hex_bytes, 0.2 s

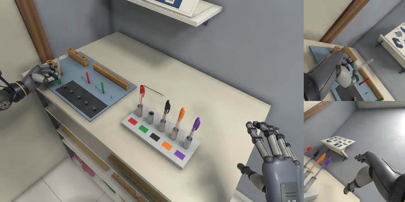R 257 372 216, -7 42 90, -3 -91 42, 96, tips 15 -12 123, 21 106 124, 4 106 125, -13 107 122, -28 104 102. L -333 480 590, 94 6 34, 34 3 -94, 0, tips 18 -35 107, 19 -54 108, 6 -44 64, -10 -42 57, -22 -41 52. Base. Camera 553, 6 72 69, 100 -8 0

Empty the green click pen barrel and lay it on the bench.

8008008008008008000008008008008008008008008008008008008008008008007EE7F984182C7027FDFFF800800800800800800800800800800800800800800800800800800
